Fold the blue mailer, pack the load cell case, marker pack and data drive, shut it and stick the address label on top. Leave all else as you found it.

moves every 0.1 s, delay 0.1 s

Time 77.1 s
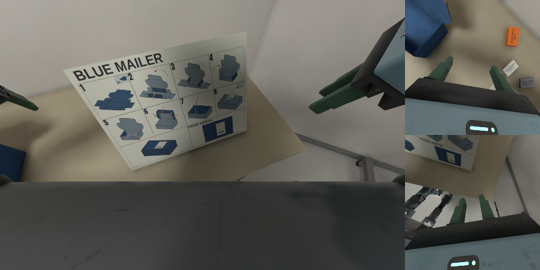C562 R553548285491597524567488573031e630513252 L390564287464588531566500575086e353535222 E500562

hold
hold
hold
hold
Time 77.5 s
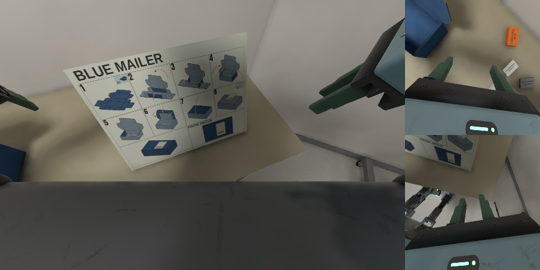C562 R553548285491597524567488573031e630513252 L390564287465588531566500575086e353535222 E500562

E513494
E538483
E572468
E604454
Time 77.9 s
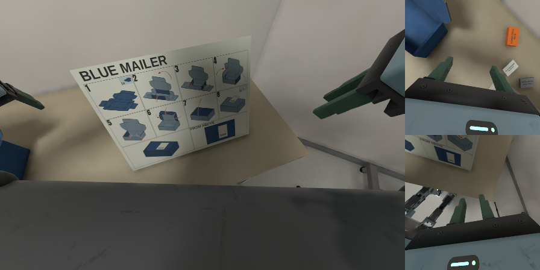C561 R556549282492597525571488570031e631513245 L394565292466588533570500571086e353536229 E503561

E627443
E638438
E635440
E619447
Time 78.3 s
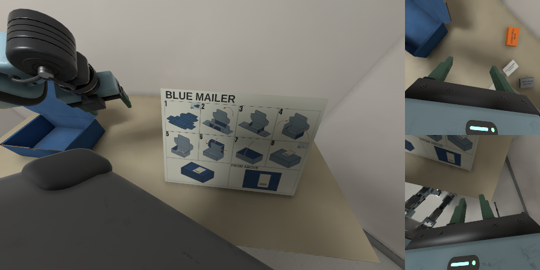C548 R575554246505597525595488528031e624519177 L437570332486588545596500529086e372541296 E532548

E591460
E555476
hold
hold
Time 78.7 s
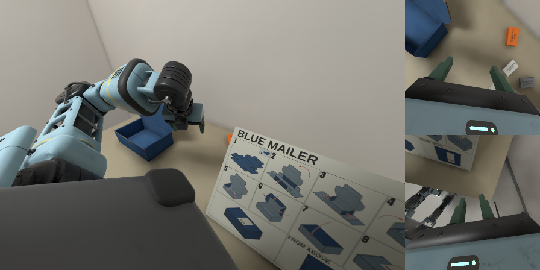C537 R577560210515597521598488484031e592524127 L490575346507588547599500485086e415547342 E557537

hold
hold
hold
hold
L515504514
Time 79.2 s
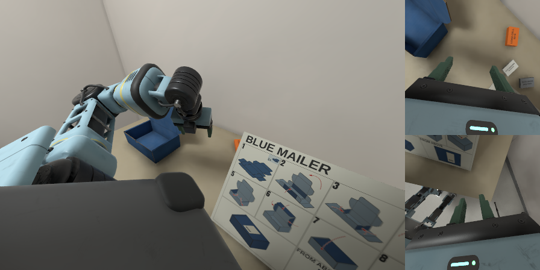C536 R577560207516597520597488481031e589525124 L494576347508588547598500482086e419547345 E559536

L531509528
L537512533
L538511532
L539512528
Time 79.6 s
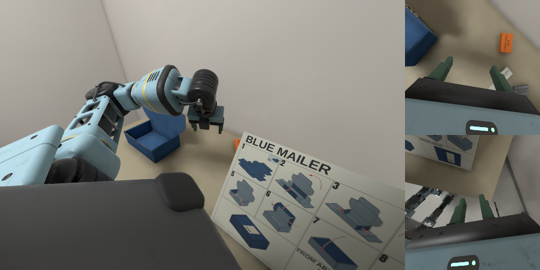C536 R577560207516597520597488481031e588525124 L508580359508588546598500482086e430545349 E559536

L540513524501498499500e536496508
L542515519501496499500e539495507
L545516516502496500500e545496506
L546517512502496500500e548498503
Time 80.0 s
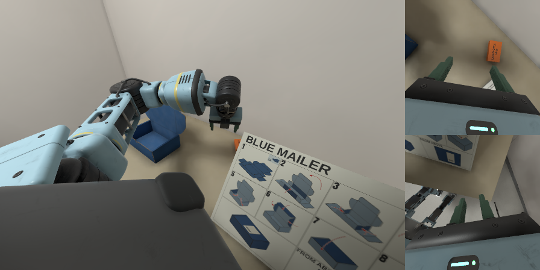C536 R577560207516597520597488481031e589525124 L526586369506588548599501487086e448544352 E559536

L546517511502495499500
L543518511501495499500
L539520511501495499500
L529526511
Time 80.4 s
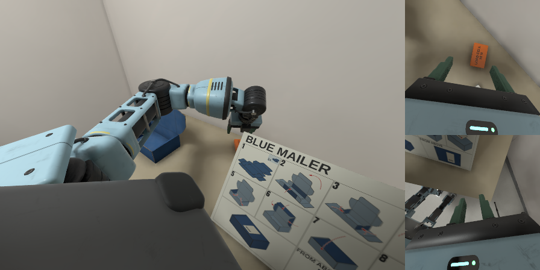C536 R577560207516597520597488481031e589525124 L543593373503587549600501494086e463544352 E559536

L519531513501499500500
L509535515
L503535514
L500522508500500499500
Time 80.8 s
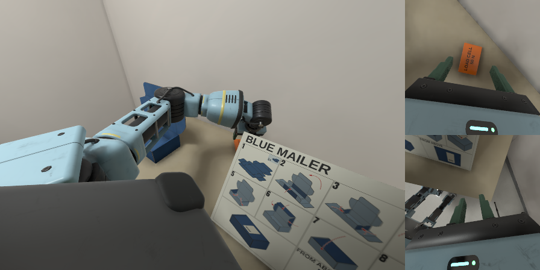C536 R577560207516597520597488481031e588525124 L550607379501587550600501496086e473550350 E559536

L500507503
L500500500
hold
L500502501
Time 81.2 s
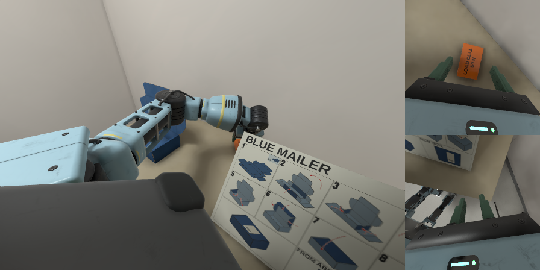C536 R577560207516597520597488481031e589525124 L550610380502587550600500496086e473552350 E559536

L499509505500501500500e500500500
L498517508500502500500
L498519508
L499517507500501500500
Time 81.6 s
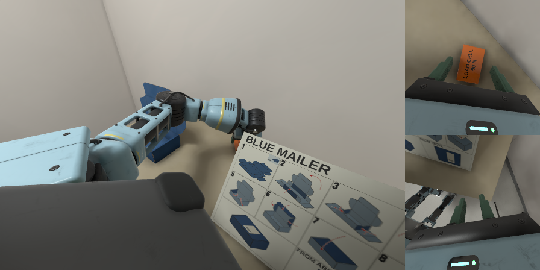C536 R577560207516597520597488481031e589525124 L549616383503587550600500494086e473553350 E559536

L500513506
L500510504
L500506502
L500502501
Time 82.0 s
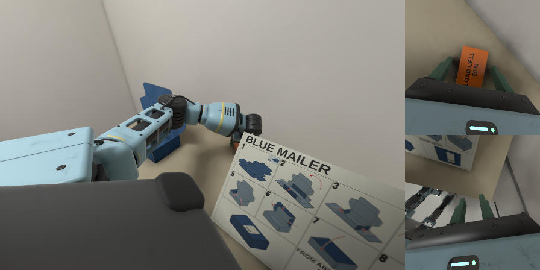C536 R577560207516597520597488481031e589525124 L549621385503587550600500494086e473556350 E559536

hold
L500500500500500500460
L500500500500500500460
L500500500500500500460
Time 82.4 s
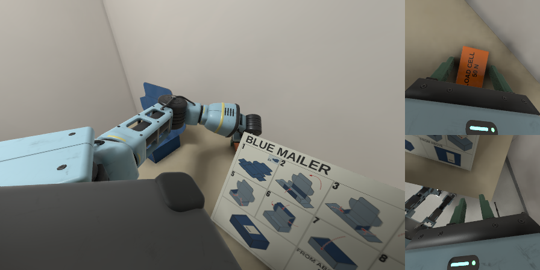C536 R577560207516597520597488481031e589525124 L549621385503586550600500494074e474556350 E559536

L500500500500500500460
L500500500500500500460
L500500500500500500490
L500499500500500500490
L500493500500500500490
L500487500
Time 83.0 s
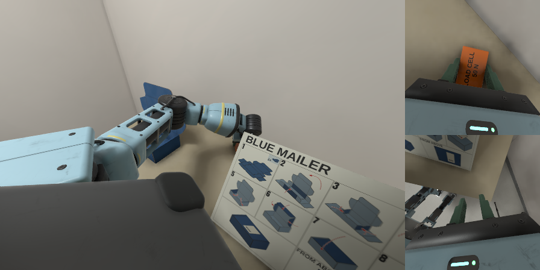C536 R577560207516597520597488481031e589525124 L549621385503586550600500494055e473556350 E559536

L500490500
L500496500
hold
hold
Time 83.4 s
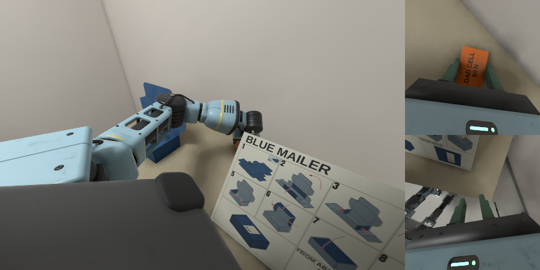C536 R577560207516597520597488481031e589525124 L549617385503587550600500494055e473555350 E559536

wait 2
L497481498
L491464496499499500500
L477465489495495500500
L464477482492492500500e469489505
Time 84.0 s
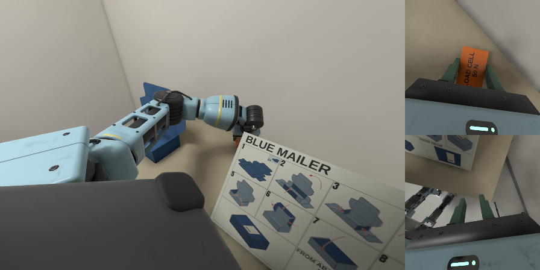C536 R577560207516597520597488481031e588525124 L547610384503587550600500494055e470552351 E559536

L457484480490491500500e465491504
L454486479490491501500e462494502
L453487479494496500500e455496499
L452490479498503501500
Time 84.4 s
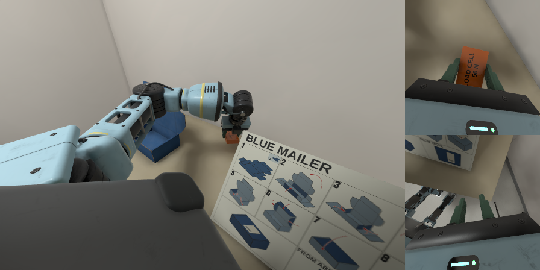C536 R576559207516597520597488481031e588524124 L530600376498592538600499506055e455547352 E559536

L451492480500506501500
L451494480500507501500
L451493480500507500500
L451493481500507500500
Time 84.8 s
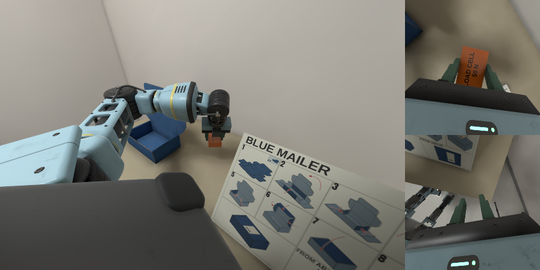C536 R577561207516597520597488481031e589525124 L507597366501593538600500498055e427549348 E559536

L451493483501508501500e447507476
L452494486501508501500e448510472
Re501502501 L452495492501508500500e448512466
L454496500501510500500e449511461
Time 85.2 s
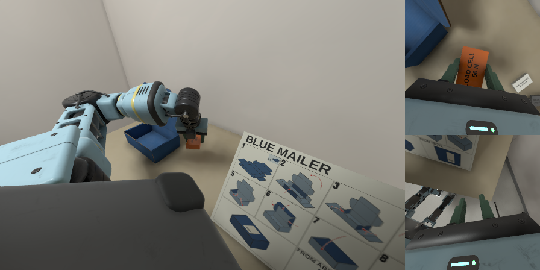C536 R576559207516597520597488481031e588524124 L485593359505592539599500486055e403552336 E559536

L455498508502512499500e454512455
L456499515503514499500e457512452
L457499522504515499500e463512452
L458500526504515499500e472510457
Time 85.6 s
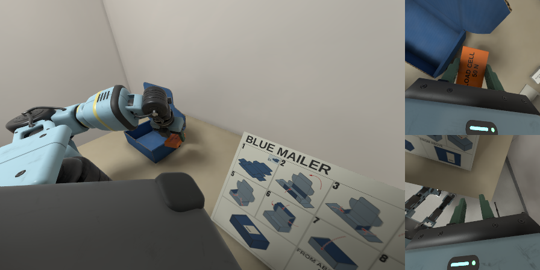C536 R577560207516597520597488481031e589525124 L468593362513591539595499470055e388556321 E559536

L458500528504515499500e480511463
L458500529504515499500e485511469
L458501529504515499500e489509475
L461500527504514499500e494507484
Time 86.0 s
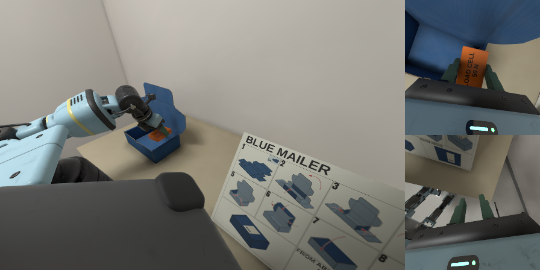C536 R577560207516597520597488481031e589525124 L448594376526588540585499447055e378562302 E559536

L475499516503509499500
L492500505
hold
L501500500500500501500
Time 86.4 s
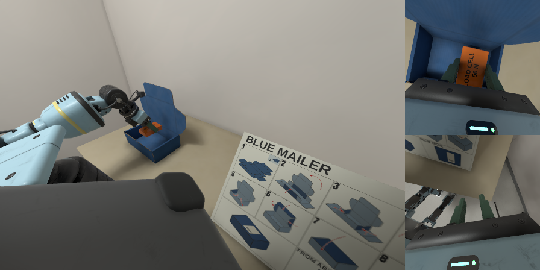C536 R577560207516597520597488481031e589525124 L439594382532586540578500438055e377563300 E559536

L501502500
L504517502
L508532505e502506503
L508538506e503508504
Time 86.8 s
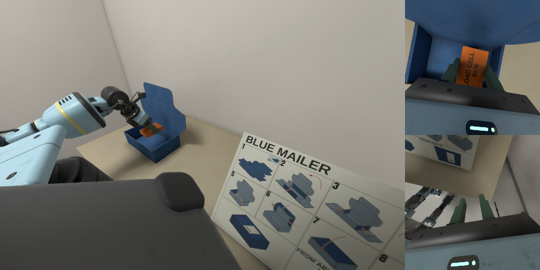C536 R577560207516597520597488481031e589525124 L440597382531587539578500438055e377563300 E559536

L507537505e503507504
L504533504e503506504
L502529503e502506502
L501521501e502504502
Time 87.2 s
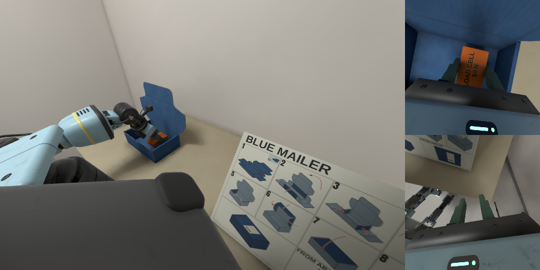C536 R577560207516597520597488481031e589525124 L443614384531587539578500438055e379567302 E559536

L501514500e501504500
Le501501501
L500502500
hold
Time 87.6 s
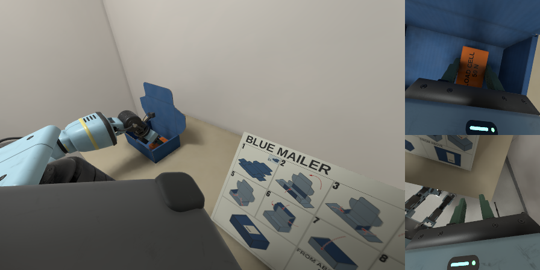C536 R577560207516597520597488481031e589525124 L443620385531587540578500438055e379568303 E559536

hold
L500500500
L500501500500500500514
L500502500
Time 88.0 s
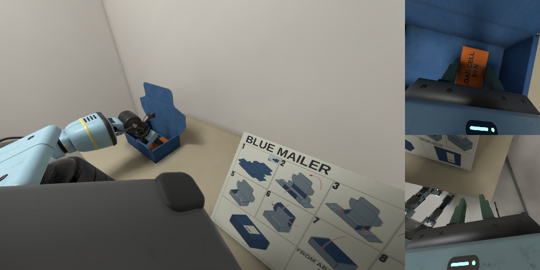C536 R577560207516597520597488481031e589525124 L443620385531587539578500438056e379568303 E559536

hold
L500500500
L500496500
L498478498
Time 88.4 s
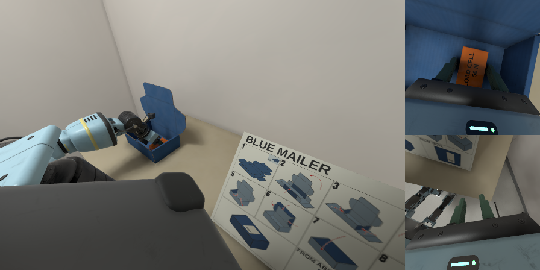C536 R577560207516597520597488481031e589525124 L443621385531587539578500438069e379568303 E559536

L497459495e497493496
L495452492e497494495
L495454489500500500511e496494493
L503464485499504500500e497493496
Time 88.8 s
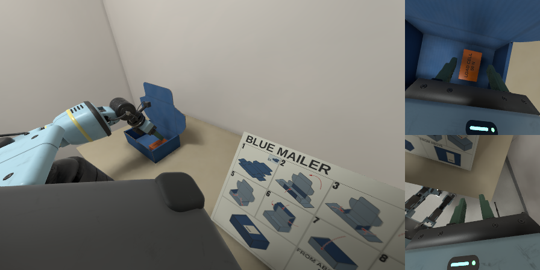C536 R577560207516597520597488481031e589525124 L441603382531586540578500438069e378565301 E559536

L515476481499510500500e499495500
L527487478499515501500e502499506
L533493476500518501500
L536496475500518500500
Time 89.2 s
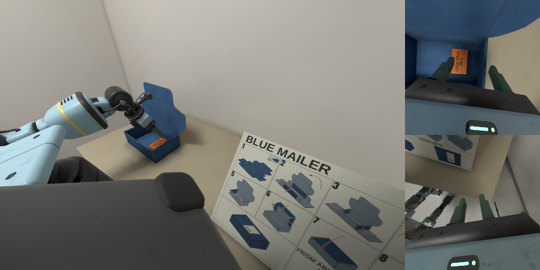C536 R577560207516597520597488481031e589525124 L449594373536587533567501426080e377563301 E559536

L536497474499518500500e506499513
L536496474499518501500e508500517
L536496474499519501500
L535497474499519501500
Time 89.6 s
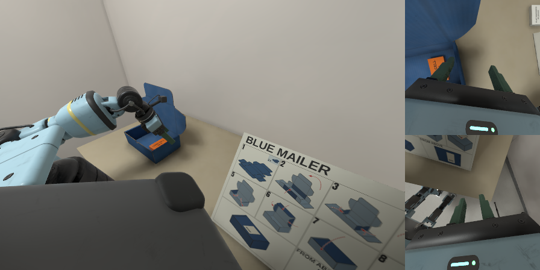C536 R577560207516597520597488481031e589525124 L467592361544588520540501409080e381562309 E559536

L535496474500518500500e512496521
L536496475500518500500e515498524
L535496476499518500500
L533497478499519501500
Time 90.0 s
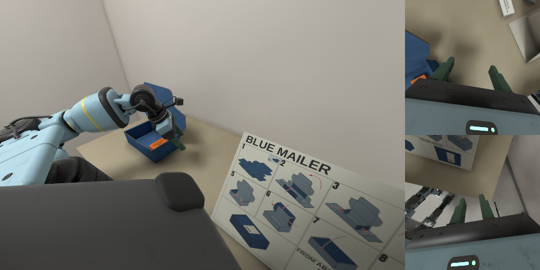C536 R577560207516597520597488481031e589525124 L481590351547588509517501401080e385560316 E559536

L532498481499519501500
L530499486500518500500
L527500489500518500500
L525501493500518501500
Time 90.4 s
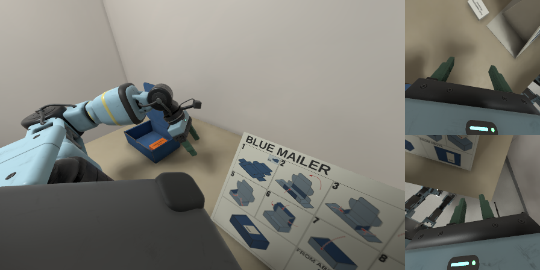C536 R577560207516597520597488481031e589525124 L494590344546589495489501401080e395556328 E559536

L524502496501518501500
L522503499501518500500
L521503501501518500500
L521503501501518501500
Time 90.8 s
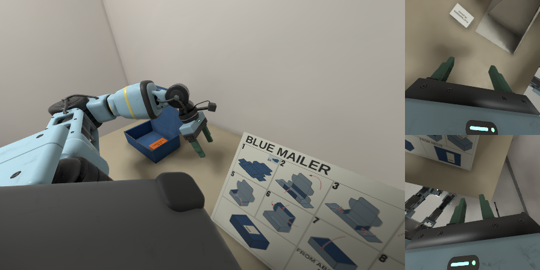C536 R577560207516597520597488481031e589525124 L506591342542589483459502409080e408552339 E559536

L521503501501518501500
L520504501501518501500
L520504502501518501500
L521503502501518501500
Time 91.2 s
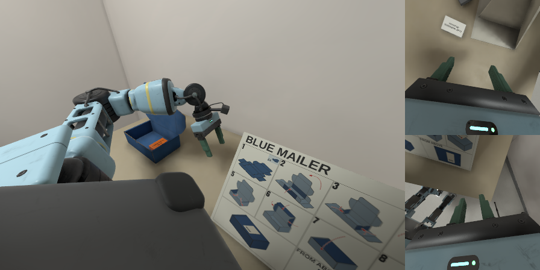C536 R577560207516597520597488481031e589525124 L515592343534590473435502424080e421549346 E559536

L521503501501518501500
L521503501501518500500
Re500501500 L520503501501518500500e532492509
L520504502501518501500
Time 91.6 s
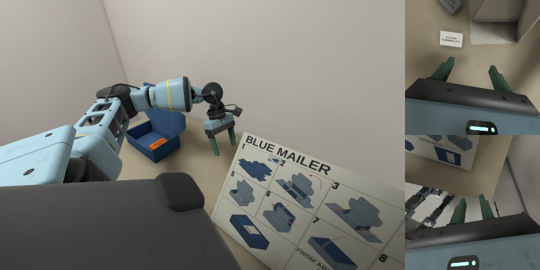C536 R577560207516597520597488481031e589525124 L524593343524591466416502445080e435547350 E559536

L521503502501518501500
L521504501501518501500
L521503501501518501500
L520503501501518501500
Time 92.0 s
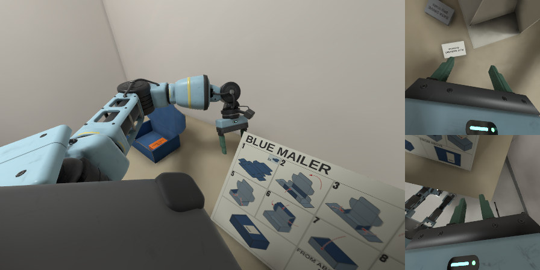C536 R577560207516597520597488481031e589525124 L532594344514591462406501467080e447545352 E559536

L519504501502518501500
L517504501502518500500
L516503501501518500500
L515503501500518501500
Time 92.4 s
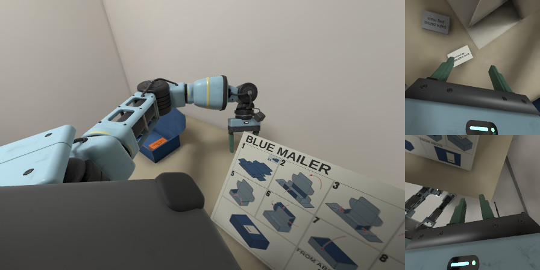C536 R577560207516597520597488481031e589525124 L540596344503592461400501494080e462544352 E559536

L514503501500518501500
L513503500499518501500
L512504500499518501500e528498492
L510504500499519501500
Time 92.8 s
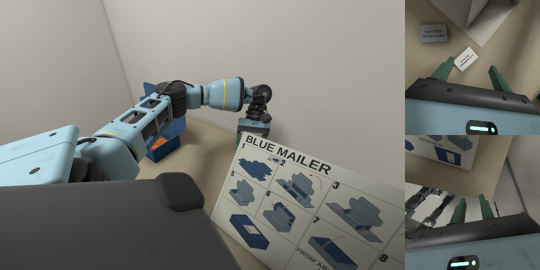C536 R577560207516597520597488481031e589525124 L546597345491592461402499522080e475545350 E559536

L509503500499519501500
L508504500498518501500
L508503500498518501500
L507503500499518501500
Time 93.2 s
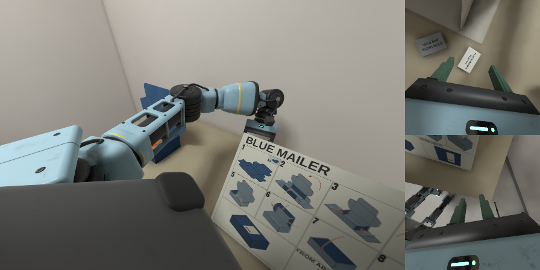C536 R577561207516597520597488481031e589525124 L550599345479590463413499548080e487547346 E559536

L507504500499518501500
L505507498499516501500
L502513497499514501500
L497524495499508500500
